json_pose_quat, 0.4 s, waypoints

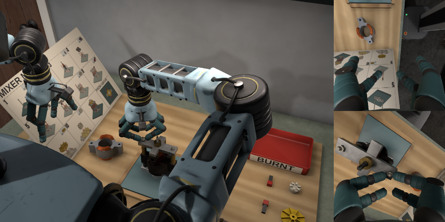R 475 -29 143, 0 0 -100, -47 88 0, 10, tips 18 -13 109, 19 13 109, -19 13 109, -19 -12 109. L 392 194 211, 0 -1 -100, -100 6 0, 112, tips 19 64 132, 19 -71 129, -19 -24 131, -19 24 131. Base. Camera -116 -324 780, 72 27 -64, 34 -94 -1
{"right": {"position": [0.475, -0.029, 0.143], "rotation": [0.000, 0.240, -0.971, 0.001], "gripper": 0.010, "thumb": [0.018, -0.013, 0.109], "index": [0.019, 0.013, 0.109], "middle": [-0.019, 0.013, 0.109], "ring": [-0.019, -0.012, 0.109]}, "left": {"position": [0.392, 0.194, 0.211], "rotation": [0.004, 0.687, -0.727, 0.003], "gripper": 0.112, "thumb": [0.019, 0.064, 0.132], "index": [0.019, -0.071, 0.129], "middle": [-0.019, -0.024, 0.131], "ring": [-0.019, 0.024, 0.131]}, "base": [0.000, 0.000, 0.000]}

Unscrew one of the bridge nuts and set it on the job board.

{"right": {"position": [0.476, -0.030, 0.142], "rotation": [0.001, 0.202, -0.979, 0.001], "gripper": 0.011, "index": [0.019, 0.014, 0.109], "middle": [-0.019, 0.012, 0.108], "ring": [-0.019, -0.012, 0.108]}, "left": {"rotation": [0.004, 0.687, -0.727, 0.002], "thumb": [0.019, 0.064, 0.131], "middle": [-0.019, -0.024, 0.132]}}
